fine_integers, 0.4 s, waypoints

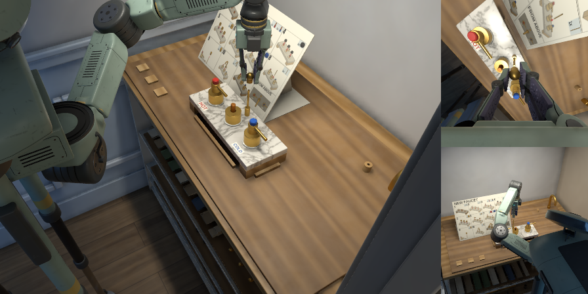R 719 59 216, 0 0 -100, 87 -50 0, 19. Base. Camera 230 -636 838, 34 59 -73, 87 -50 0
71923,5927,21634,-27133,-15757,32,1894,0,0,0

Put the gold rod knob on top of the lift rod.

71847,6065,19298,-27132,-15757,32,80,-6,-3,-1
